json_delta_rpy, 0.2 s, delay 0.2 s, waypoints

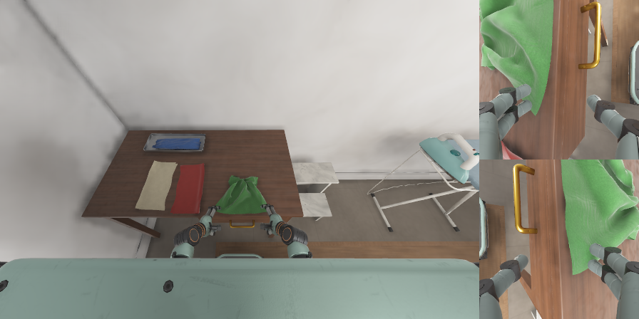R 351 -130 804, 53 31 -79, 83 0 56, 80, tips 0 -50 146, 12 48 147, -12 46 146. L 345 111 803, 53 -34 -78, -83 0 -56, 73, tips 0 46 146, 12 -44 147, -12 -44 147. Base. Head 0 55. Camera 123 -5 1633, 57 0 -82, 0 -100 0

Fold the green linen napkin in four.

{"right": {"position": {"x": 7.3, "y": -0.1, "z": -2.0}, "rotation": {"roll": -0.4, "pitch": -6.2, "yaw": -0.5}, "grip": 0.54, "thumb": {"thumb_x": 0.0, "thumb_y": 4.6, "thumb_z": 0.0}, "index": {"index_x": 0.0, "index_y": -7.9, "index_z": 0.0}, "middle": {"middle_x": 0.0, "middle_y": -6.0, "middle_z": 0.0}}, "left": {"position": {"x": 6.8, "y": 0.8, "z": -1.7}, "rotation": {"roll": 0.2, "pitch": -6.1, "yaw": 0.0}, "grip": 0.46, "thumb": {"thumb_x": 0.0, "thumb_y": -6.7, "thumb_z": 0.0}, "index": {"index_x": 0.0, "index_y": 7.8, "index_z": 0.0}, "middle": {"middle_x": 0.0, "middle_y": 7.8, "middle_z": 0.0}}, "base": {"forward": 1.0, "left": -0.1, "turn_left": 0.0}, "head": {"pan": 0.1, "tilt": 0.0}}
